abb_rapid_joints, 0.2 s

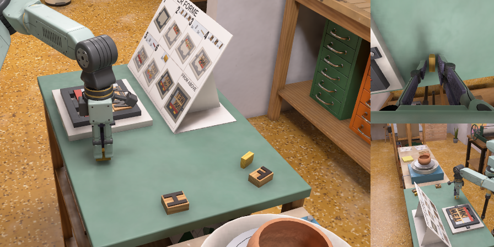R joints -67 110 70 136 62 88 -56, 526 -38 40, 0 0 -100, -28 -96 0, 26. Torso joints 568. Base. Camera 253 -916 713, 41 73 -55, 88 -47 4
MoveAbsJ [-67.2,109.8,70.4,136.4,62.5,88.3,-55.8], vmax, fine, tool0;
g_MoveTo 26.3;
Set_torso [567.9];
Set_base [0.0,0.0,0.0];

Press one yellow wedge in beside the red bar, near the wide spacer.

MoveAbsJ [-67.1,109.8,70.5,136.4,62.5,88.3,-55.8], vmax, fine, tool0;
g_MoveTo 0.3;
Set_base [-0.2,0.0,0.0];
